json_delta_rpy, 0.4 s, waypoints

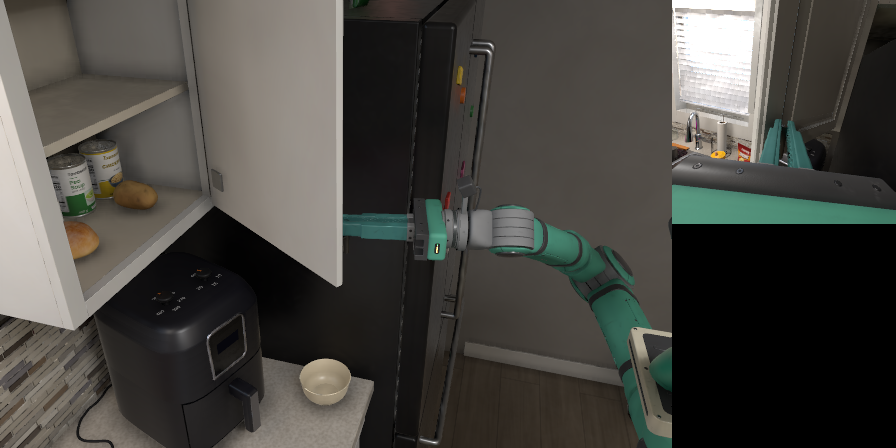R 175 561 583, -21 98 0, 98 21 0, 11. Camera -597 334 1019, 84 26 -47, 29 -96 0

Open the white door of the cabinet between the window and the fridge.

{"arm": {"position": {"x": 94.1, "y": -33.9, "z": 0.0}, "rotation": {"roll": 0.1, "pitch": 0.1, "yaw": -0.6}, "grip": 0.00}}
